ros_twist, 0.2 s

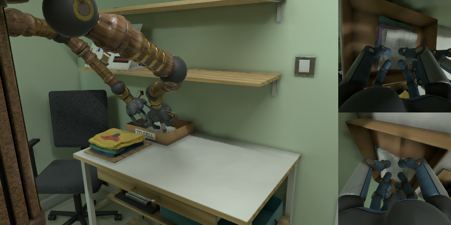R 875 126 80, 52 24 -82, -68 70 -22, 35, tips 0 -28 179, 28 0 179, 0 27 179, -27 0 179. L 884 237 85, 50 -33 -80, 59 -55 60, 35, tips 0 28 179, 27 0 179, 0 -27 179, -28 0 179. Base. Camera -363 -876 617, 76 59 -28, 60 -80 -4

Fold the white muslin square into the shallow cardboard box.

right_twist: {linear: {x: -0.030, y: -0.013, z: 0.041}, angular: {x: 0.00, y: 0.00, z: 0.00}}
right_gripper: {position: 0.036}
right_thumb: {thumb_x: 0.000, thumb_y: 0.000, thumb_z: 0.000}
right_index: {index_x: 0.000, index_y: 0.000, index_z: 0.000}
right_middle: {middle_x: 0.000, middle_y: 0.000, middle_z: 0.000}
right_ring: {ring_x: 0.000, ring_y: 0.000, ring_z: 0.000}
left_twist: {linear: {x: -0.024, y: 0.017, z: 0.039}, angular: {x: 0.04, y: -0.17, z: 0.00}}
left_gripper: {position: 0.036}
left_thumb: {thumb_x: 0.000, thumb_y: 0.000, thumb_z: 0.000}
left_index: {index_x: 0.000, index_y: 0.000, index_z: 0.000}
left_middle: {middle_x: 0.000, middle_y: 0.000, middle_z: 0.000}
left_ring: {ring_x: 0.000, ring_y: 0.000, ring_z: 0.000}
cmd_vel: {linear: {x: 0.000, y: 0.000}, angular: {z: 0.00}}
